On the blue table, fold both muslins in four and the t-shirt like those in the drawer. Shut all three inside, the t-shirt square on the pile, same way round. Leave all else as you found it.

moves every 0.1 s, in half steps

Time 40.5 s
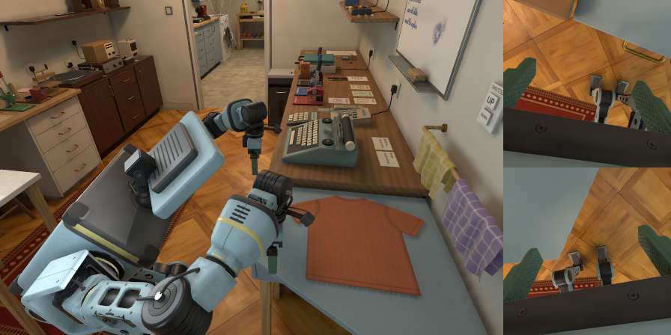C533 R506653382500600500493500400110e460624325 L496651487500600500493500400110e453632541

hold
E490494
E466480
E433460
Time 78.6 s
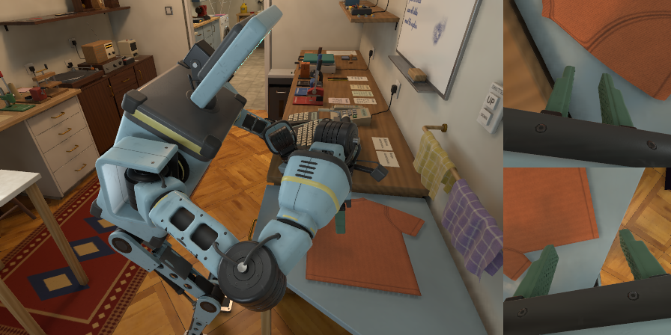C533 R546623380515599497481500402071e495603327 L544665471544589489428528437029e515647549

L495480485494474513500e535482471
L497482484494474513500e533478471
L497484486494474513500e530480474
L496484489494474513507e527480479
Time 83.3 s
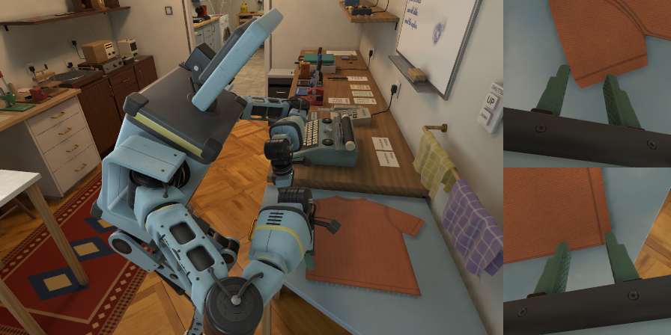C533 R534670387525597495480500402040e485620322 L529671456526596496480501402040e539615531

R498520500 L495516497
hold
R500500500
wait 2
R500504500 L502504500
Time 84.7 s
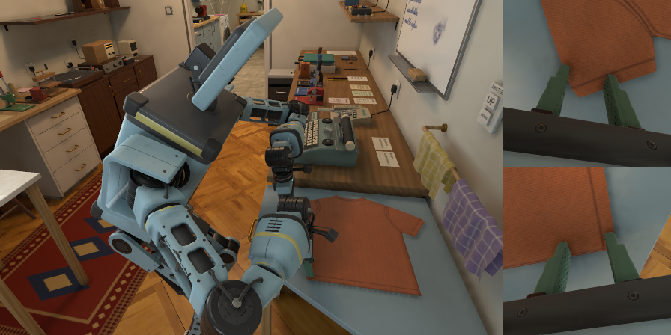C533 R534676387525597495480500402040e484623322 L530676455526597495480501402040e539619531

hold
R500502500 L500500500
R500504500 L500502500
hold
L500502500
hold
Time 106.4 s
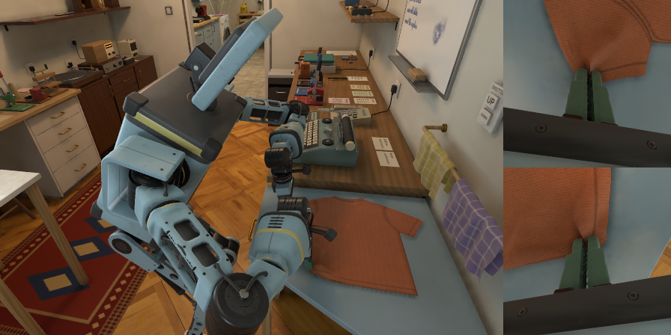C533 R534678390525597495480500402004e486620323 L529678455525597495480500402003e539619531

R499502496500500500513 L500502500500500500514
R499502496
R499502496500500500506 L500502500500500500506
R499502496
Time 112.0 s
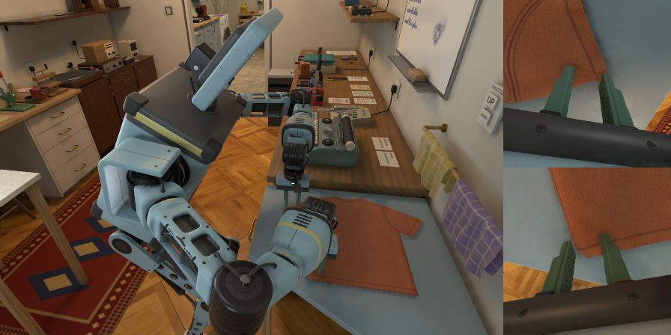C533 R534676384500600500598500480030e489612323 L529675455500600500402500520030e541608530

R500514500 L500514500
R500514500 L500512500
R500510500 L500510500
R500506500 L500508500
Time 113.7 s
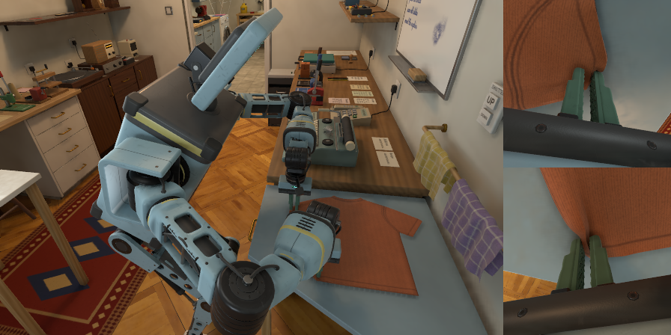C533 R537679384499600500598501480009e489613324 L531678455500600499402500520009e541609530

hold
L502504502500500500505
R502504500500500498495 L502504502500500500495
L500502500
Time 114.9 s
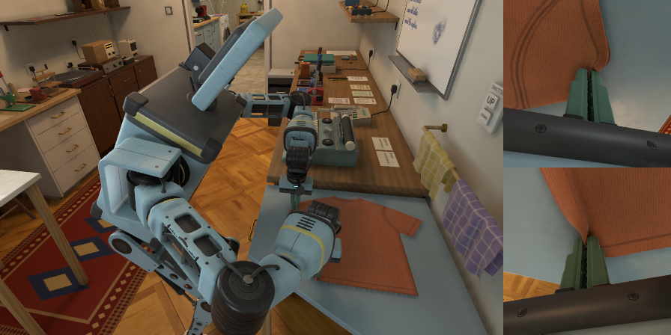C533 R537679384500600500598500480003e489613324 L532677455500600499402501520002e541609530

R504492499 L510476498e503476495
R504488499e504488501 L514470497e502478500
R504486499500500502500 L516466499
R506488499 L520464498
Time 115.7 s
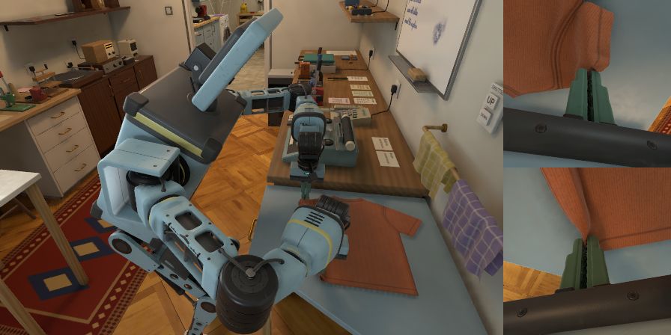C533 R540674383496600501598504480003e491610325 L541663453500600499402500520002e541601530

R510492498501500504500 L531472494
R510492498501498506500 L533474494502500500500
R510492498501500508500 L534476496
R510494498502500510500 L536478495500500502500
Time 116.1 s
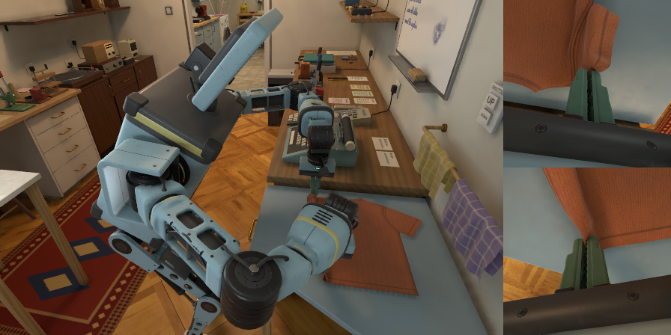C533 R542672383491600502598509480003e493610326 L548657452500600500402500520002e542598529

R512494498502500510500 L536478495
R514494497500500510500 L537480493500500502500
R513494495500500512500 L537484493500500502500e503486483
R513496495502500512500 L540488495500500502500
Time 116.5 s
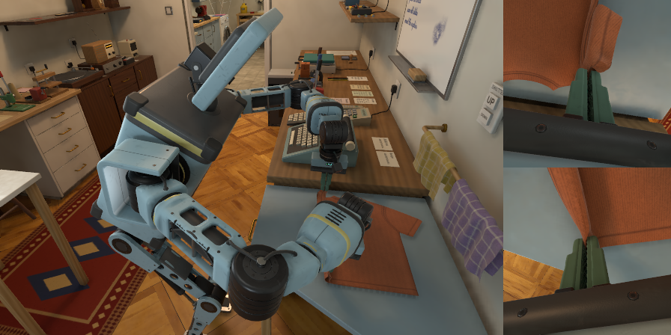C533 R545670382482598503596518481003e496609329 L556653451498600500402498520002e542596526

R512498498502500512500 L538496495500500502500
R510502498503500514500 L534504496501500504500
R510502498503500514500 L536514495501500504500
R510504498503500514500 L535522493501500504500
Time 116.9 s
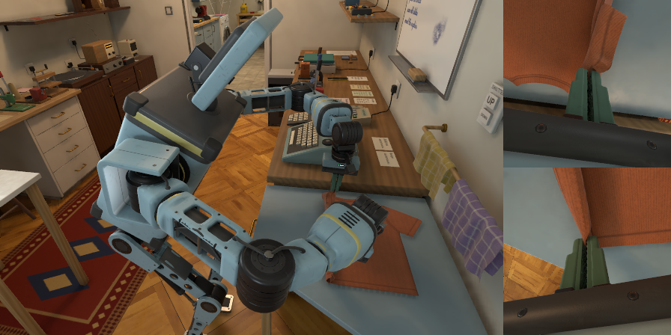C533 R547670382473596505594528481003e499610333 L564655449494600501402494520002e543597522

R510506498503500516500 L531528494501500504500
R507506497501500516500 L532530496501500504500
R508506499501500514500 L531530494501500504500
R508506499503500514500 L531528494501500504500
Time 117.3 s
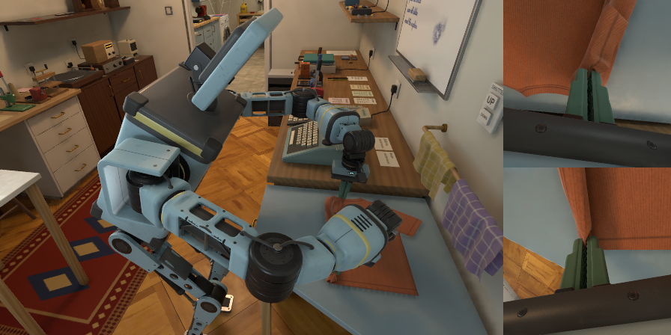C533 R549672381462592507590539482003e503612338 L571661448490600501403490520002e543601517

R508506499503500514500 L531528494501500504500
R508506499502500512500 L529528494
R508508499502500512500 L529528494500500502500
R508508499502500512500 L529528494501500504500
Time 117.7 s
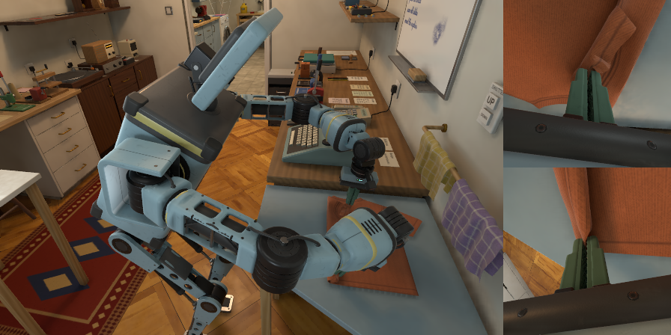C533 R551673381453588509586548483004e506613344 L578667447487599502403487520002e544605511

R506508499502500510500 L526528495
R504508497500500510500 L524524496500500502500
R504506499501500508500 L518520497
R504504501501500506500 L514514497500500502500
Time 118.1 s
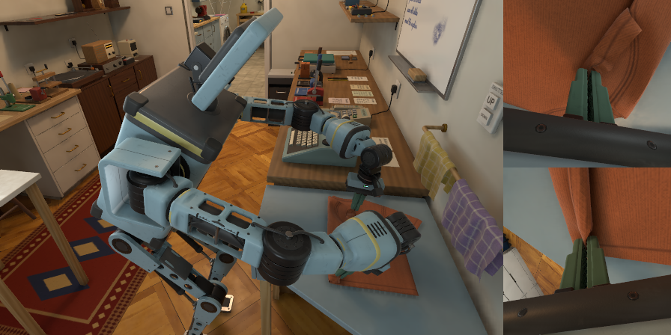C533 R552675381447584510582554483004e509615349 L583672446485599502403485520002e543608505

L508508499
hold
hold
hold
hold
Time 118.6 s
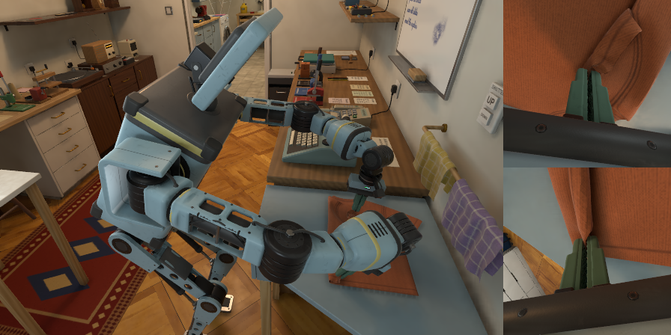C533 R552675381446584510582555483004e510615351 L583673446485599502403485520002e543609503

R500500500499500496500 L502500500
R500500500499500492500 L504502499500500498500
R502502500497500486500 L504504499499500496500e501494504
R504502497497500482500e486486470 L506506499501500494500
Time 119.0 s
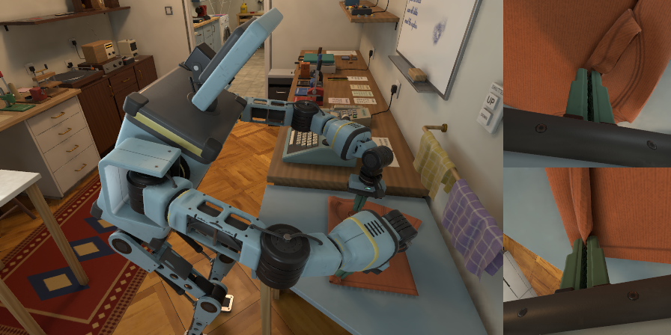C533 R552675381453588509586547482004e508615347 L584674446487599502403487520003e543608503

R504502499498500480500 L508506499499500494500
R504502499498500480500 L508506499499500494500
R502502500497500486500 L506506501499500494500
R502500500498500490500 L504502499
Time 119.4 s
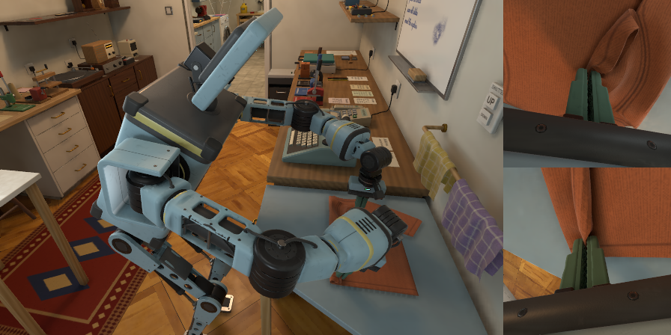C533 R553675380465593507591536481004e505613341 L586675445491600501402491520003e543608504

R502500500
hold
hold
hold
R504500499498500488510 L506502499499500496510
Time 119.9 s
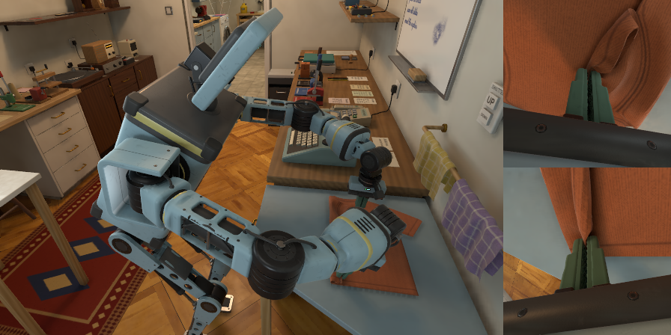C533 R553675380466594507592535481004e505612341 L586675445491600501402491520003e543608504

R508502499496500476517 L510502498499500494517
R509500496495500472500 L508502499499500494500
R508500499495498474500 L508500499499500494500
R504500501497500484500
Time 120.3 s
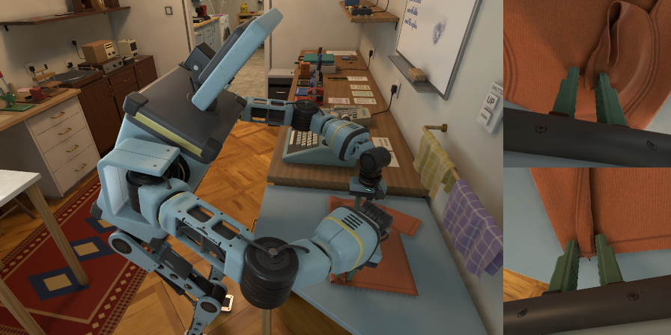C533 R555676380484599503597516481021e501611335 L588675445496600500402496520020e543608504

R502500500 L502500500500500498500
hold
R500500500
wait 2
R504502499500498498500 L504500499500500498500
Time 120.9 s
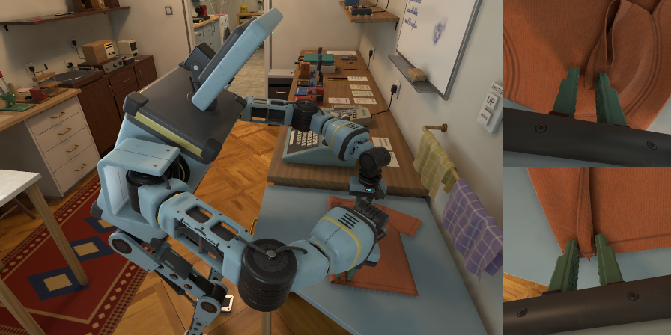C533 R555676380486599502597514480021e500611334 L588675445497600500402497520020e543608505

R510502498499498496500 L510500498499500496500
R514502497499500494500 L518500497499500494500
R518502497499500492500 L522502496499500492500
R522502496499500492500 L522502496498500490500
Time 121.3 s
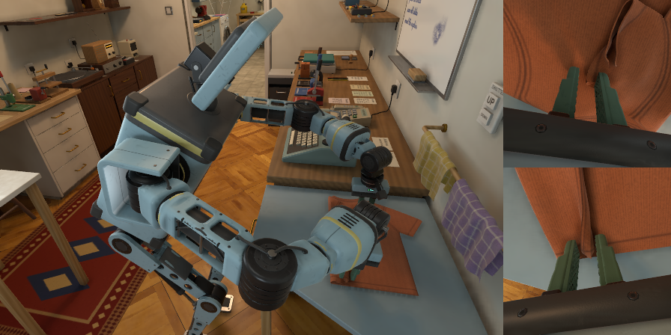C533 R558676379490600501598510481021e500611335 L591676444501600499402501520020e543608503

R524502496499500492500e505494505 L524500496498500490500
R524500496499500492500e505490503 L528500495498500490500
R525500493499500492500 L528500495499500492500
R526500495499500492500 L526500495499500492500
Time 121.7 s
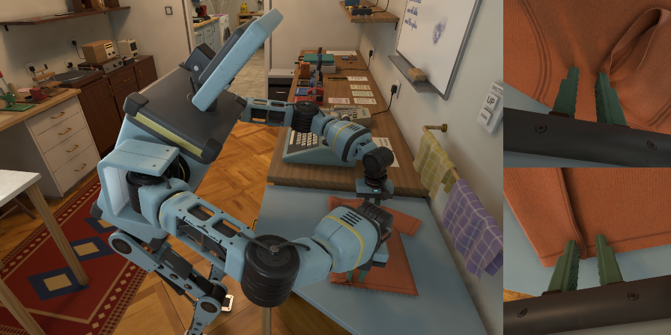C533 R563676378496600500598504481021e502610336 L597676443508600498402508520020e543609501

R524498496499500492500 L524500496498500490500
R518498497499500494500 L516498497
R514494499499500496500 L510494498499500496500
R512486498499500496500 L508488499499500496500
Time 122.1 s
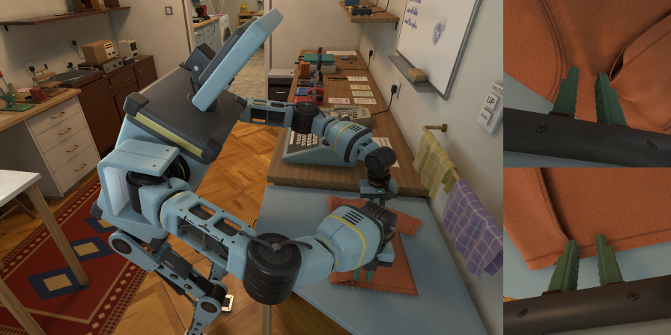C533 R568676378501600499598499481021e503610337 L601675442512599497403513520020e543609500

R510480498499500494500 L506482499499500496500
R508476499 L504478499
R506476499499500496504 L502476500500500498504
R504478499 L502480500500500498500e501482504
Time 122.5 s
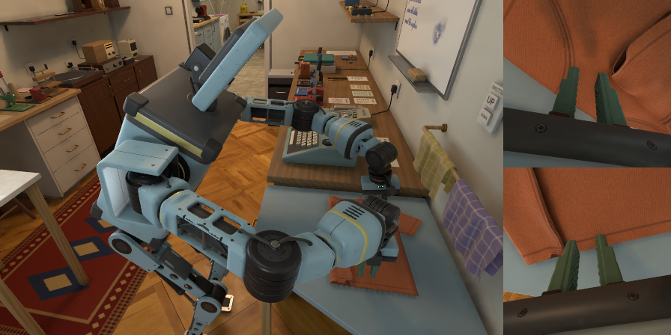C533 R570671377504600499598496481023e502608337 L602670442515599497403515520023e543606501

R502484500 L502486500500500498500
R500490500 L502492500
L500500500
hold
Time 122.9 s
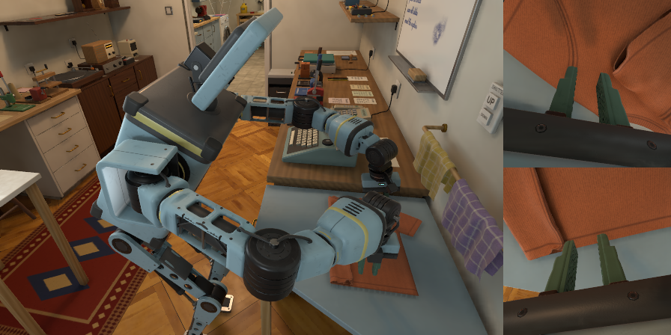C533 R570668377504600499598495481025e502607336 L602668442516599497403516520024e543604501

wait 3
L500498500
Re500502498 Le503500504
R502498500500500498500
Re499508496 Le503508506
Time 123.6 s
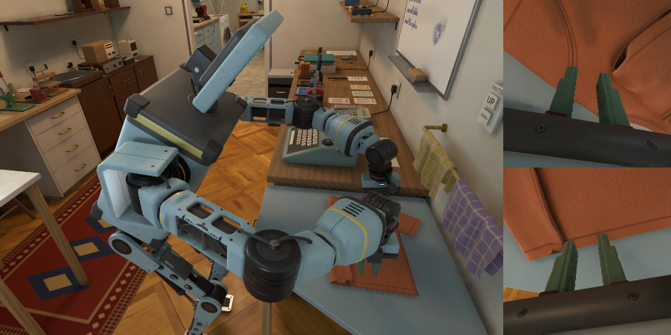C533 R570669377505600498598495481025e502607336 L602669442515599497403516520024e543605502

Re501512496 Le505510507
Re503516495 L500500500e505514507
Re503516495 Le505512507
R500496500e503518495 L500496500e505514507
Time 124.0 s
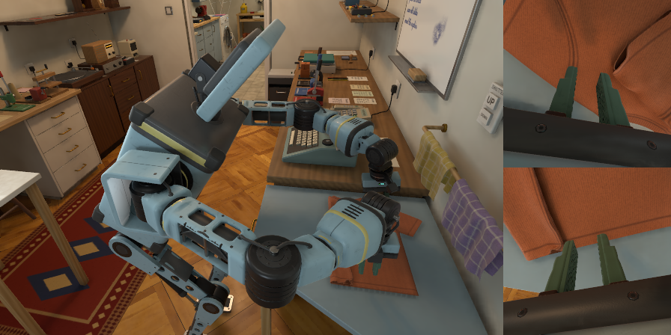C533 R570668377505600498598494481025e503610335 L602668442516599497403516520024e545607503

Re503520495 Le506518509
Re503520495 Le507518507
Re505522495 Le507518507
Re505522495 Le507518507
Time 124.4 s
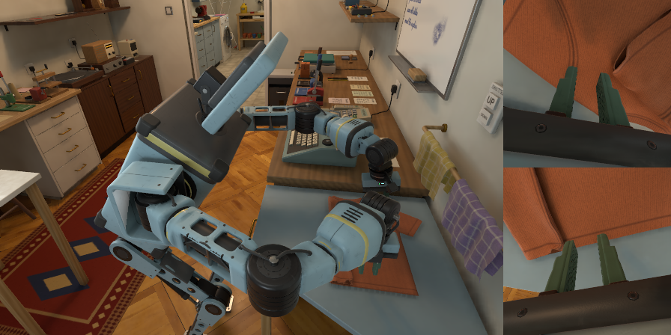C533 R570668377505600498598494481025e503615334 L602668442516599497403516520024e546611505

Re505524495 Le507520507
Re505524495 Le507520507
R500500500e507524497 L500500500e507522505
Re506522497 Le507520505
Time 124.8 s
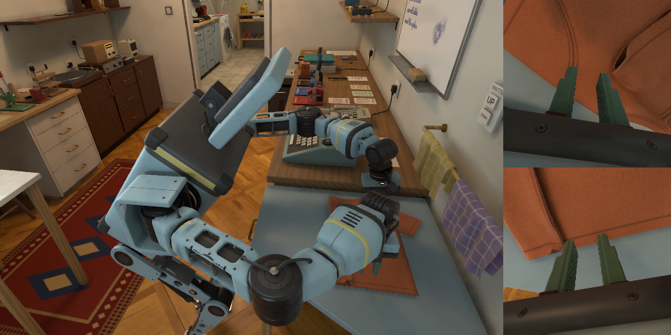C533 R570668377505600498598494481025e505620332 L602668442516599497403516520024e548616506

R500500500e506518497 L500502500e507516503
R500502500e506518497 L500502500e507514503
Re506514499 Le504512501
R500502500e504510499 Le504510501
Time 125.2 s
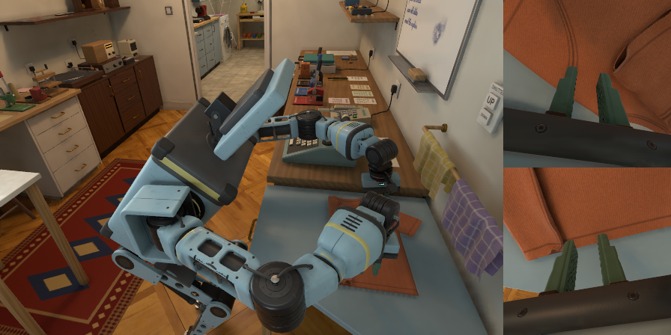C533 R570668377505600498598495481025e506624332 L602668442515599497403516520024e549620507

Re502506500 L500500500
hold
hold
L500504500
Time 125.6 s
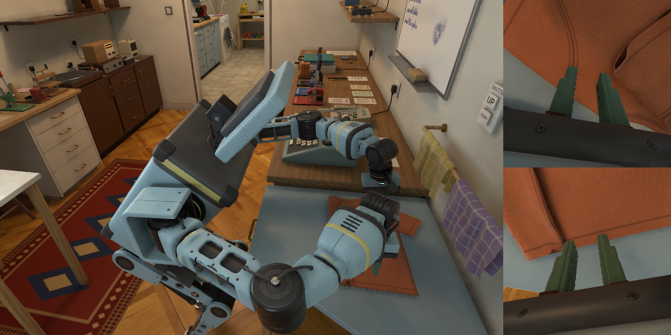C533 R570668377505600498598494481025e506625331 L602668442516599497403516520024e549620507

hold
hold
R502500500 L500500500498494498500
L502498498495488497500
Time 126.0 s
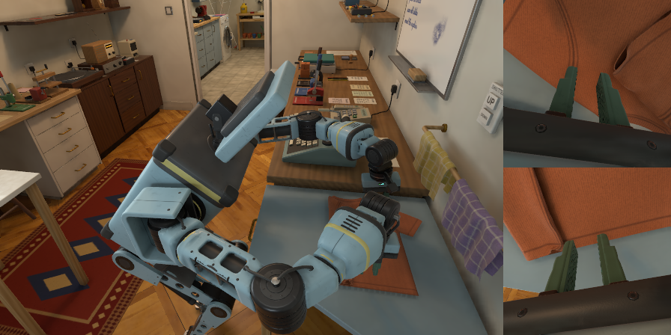C533 R570668377505600498598495481025e506625332 L602668442516599496403517518024e549620507

R504500499500502502500 L504498497495482497500
R506500499 L504498497493476495500
R508500499 L506496497491474494500
R508500499 L506496499491472494500
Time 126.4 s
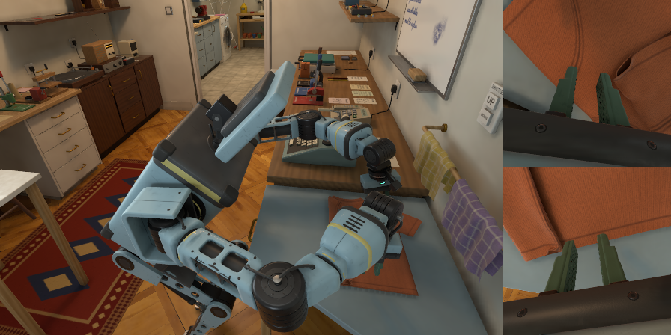C533 R571668377504600499598496480025e507625333 L603667441521598494402521501024e549620509

R508500499 L506498497491472494500
R508500499 L507498497491472494500
R510500498 L508498499491472494500
R510500498500500502500 L510498498491472494500
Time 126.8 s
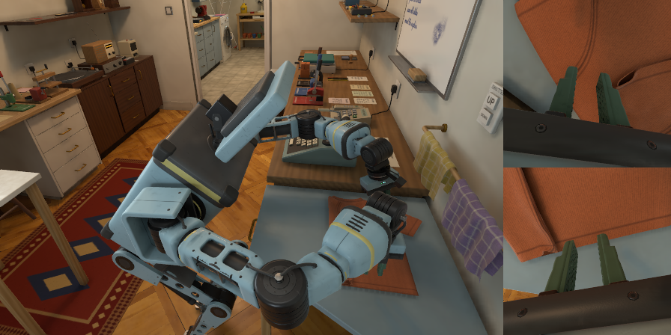C533 R573668376504600499598495480025e508625334 L604667441527596492406525478024e549620511

R510500498 L509498496491470494500
R511500496 L509498496491470494500
R512500498 L509498496491472494500e498494502
R512500498502500500500 L510498498491472494500
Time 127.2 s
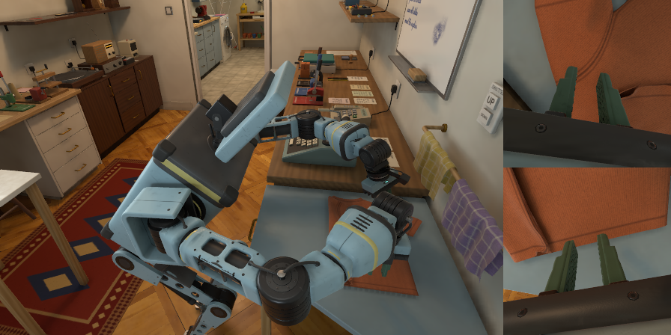C533 R575668376503600499598497480025e509625335 L606666440533594492415526455024e549620511

R512500498 L510498498489472494500
R512500498500500502500 L509500496489474496500
R512500498 L510500498487474494500
R512500498 L509502496485474495500
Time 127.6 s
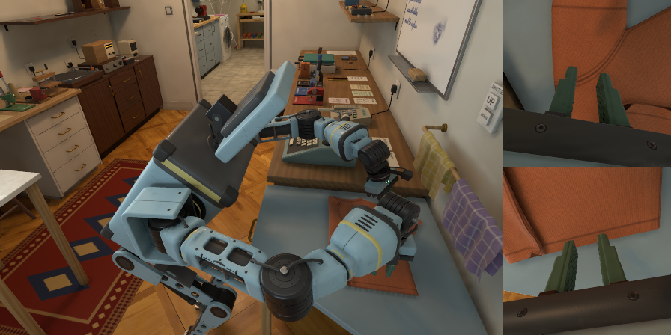C533 R578668375502600500598498480025e510625337 L609666440539592491427525436024e549621511

R512502498 L510502498485474495500
R512502498500500502500 L511502496485474495500
R513502495 L511502496485474495500
R514502497 L512502498485474495500e500500502
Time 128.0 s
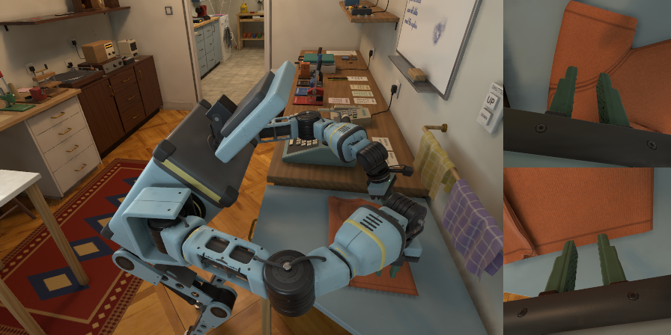C533 R581668375501600500598499480025e512625340 L611666439544589489443519420024e550622512

R514504497 L514504497485474495500
R516504497500500502500 L516504497484474493500
R517504495 L518506497485474495500
R520504496 L520504496485474495500
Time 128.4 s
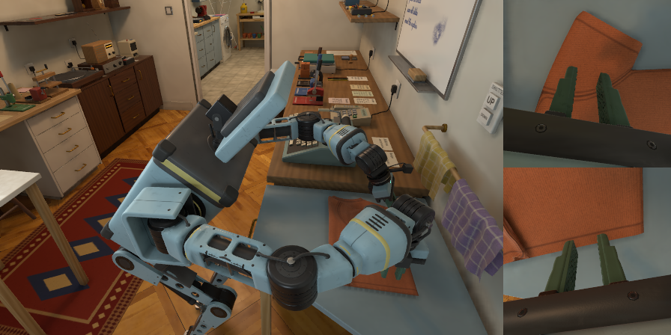C533 R584669374500600500598500480025e514625343 L614667438550586488461510408024e550624512

R522504496500500500500 L522504496485474495500
R524504496 L525506493485476495500
R526508495 L533510492489482496500
R529514494 L543514490493488497500
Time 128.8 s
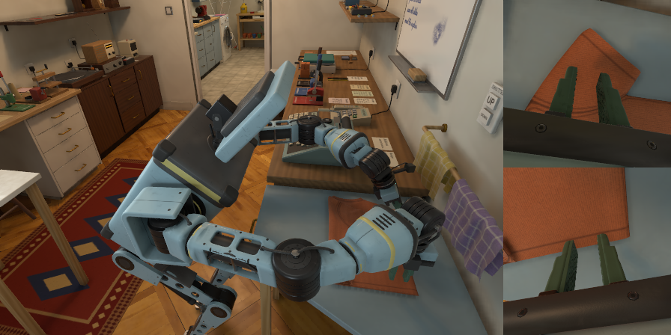C533 R589670373500600501598500480025e517625348 L620669437555583489478501402024e550626509

R535520491 L557518487
R539524493500500502506 L568522485500498498503
R533524494 L563522486500500498500
R524518496498500498500 L549516489
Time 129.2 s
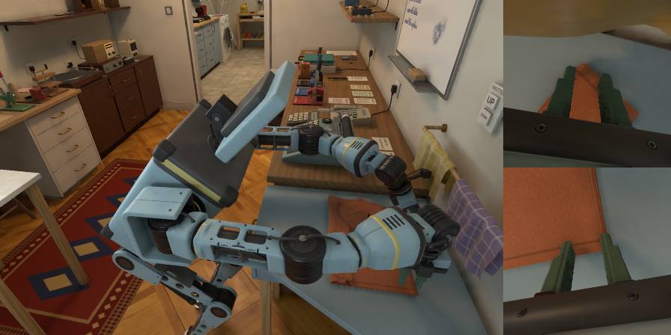C533 R597675371499600501598502480031e522627359 L634673434556582489481500402027e549630495

R511510496498500498500 L526508495
R504502499
hold
hold
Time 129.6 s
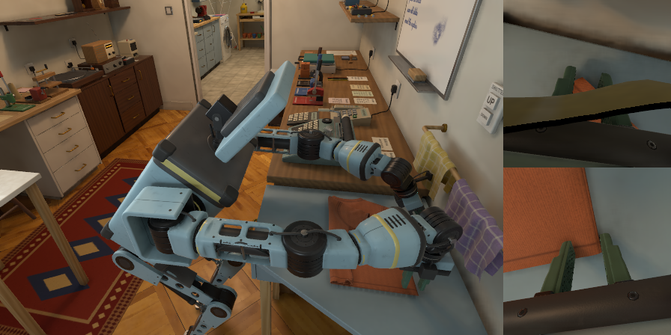C533 R599676371499600500598501480031e522627362 L637675433556582489481500402027e548631490

R498502498 L498500500
R496502499 L496502499
R494504499 L494504499
R492504500 L491506498e502494510
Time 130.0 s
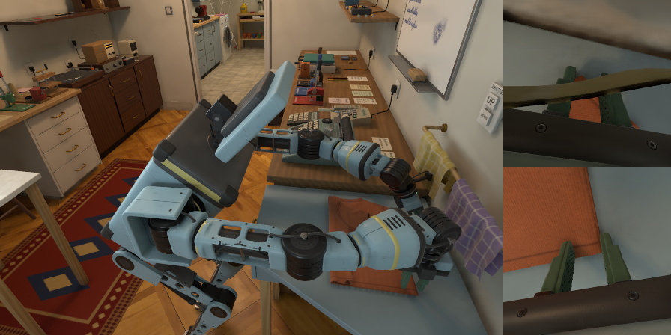C533 R598676371499600500598501480031e522628360 L636675433556582489481500402027e548631491

R492506500 L492506500
R494506501 L496506499
R498508502 L498510500
R500508500 L498510500
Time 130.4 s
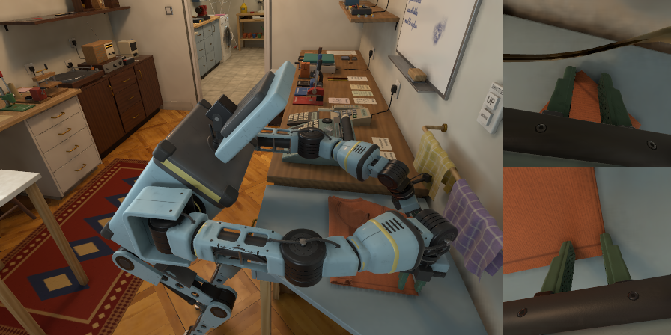C533 R597678371499600500598501480031e521629358 L635677433556582489481500402027e548631492

R500508500 L500508500500500500497
R500506500 L500508500
hold
hold
hold
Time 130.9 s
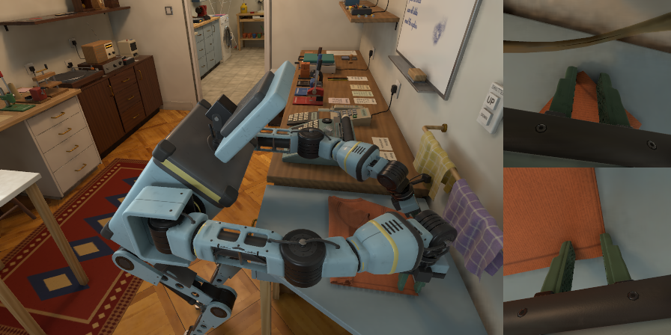C533 R596679371500600500598501480030e521629358 L635677433557581488481499402024e549631493

hold
R498506500500500500495 L500508502500500502497
R496506501500500500490 L500508502500500502505
R496506501
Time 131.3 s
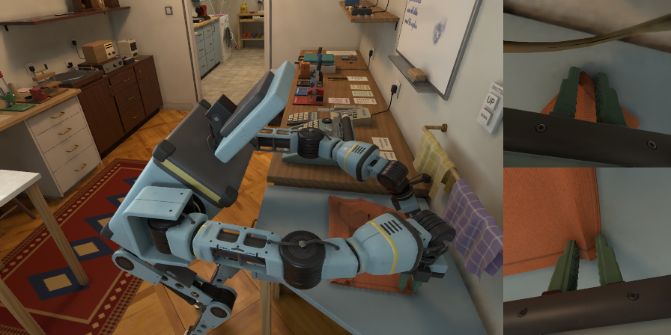C533 R596679371500600500598500480020e521629357 L635677433557582488480499402019e549632493

R496506499500500500497e496496489 L500508502502500502496
R496506501
R496506501500500500495 L500508502502500502496
R494506501
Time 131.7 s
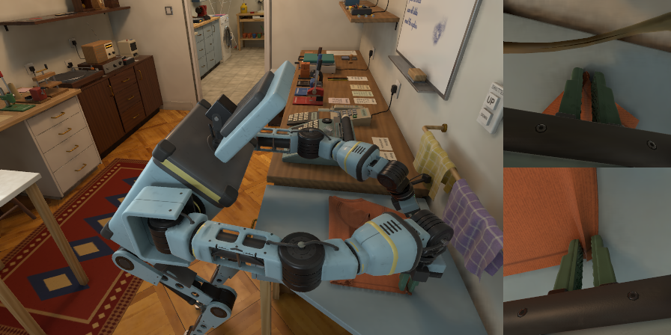C533 R595679371500600500598500480012e520629355 L635677433556582488480500402011e549631493

R496506501500500500497 L500508502500500502497
R496506501
R496506501
hold
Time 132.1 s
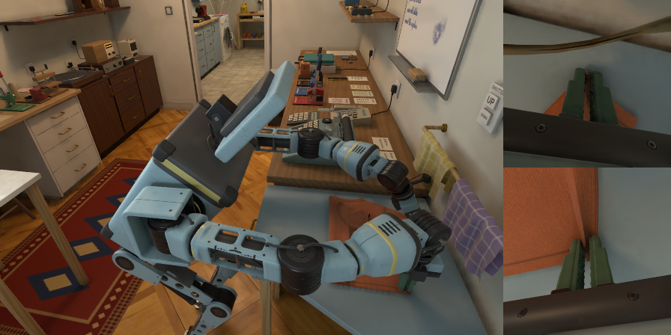C533 R594679371500600500598500480008e519629353 L635677433556582488480499402008e549631493

hold
R498506500500500502495 L500508502502498500495
hold
hold
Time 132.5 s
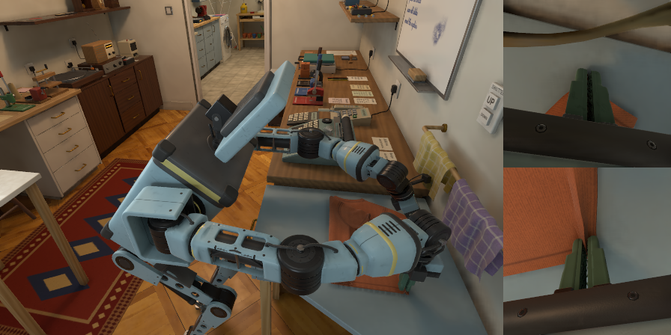C533 R594679371500600500598500480004e519629353 L635677433557581489481500402003e549631493

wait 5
R500504500 L498502502
R500500500 L493494503
R498496500 L489482504
R496492501 L484472503
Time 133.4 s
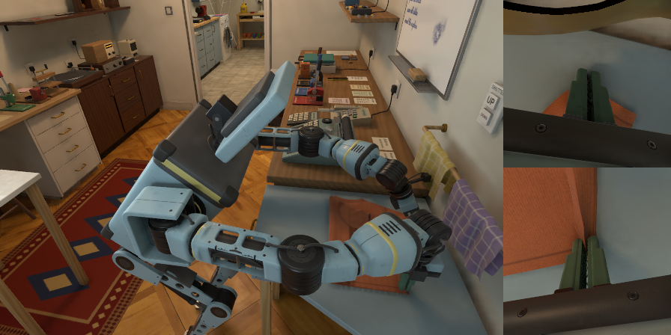C533 R594678372499600500598501480004e519629353 L633675433557582489481500402003e549630495

R496490501 L480470504
R496490501500500498500 L476470504
R496490501499500496500 L475470507
R496490501499500496500 L472470505
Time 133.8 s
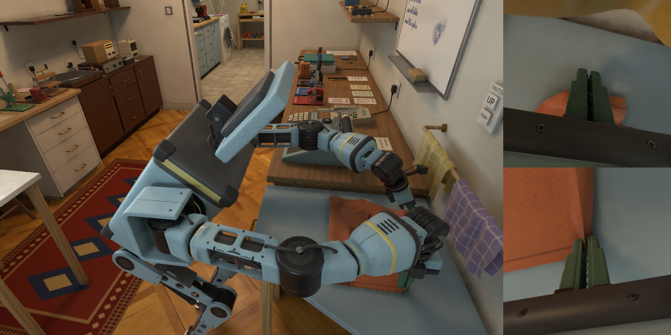C533 R593676372501600500598499480004e518628351 L628668434557582489481500402003e550627501

R496492501499500496500 L472472505
R494492501499500496500 L473472507
R494494501499500496500 L471476508
R494494501499500496500 L469476508e499480525
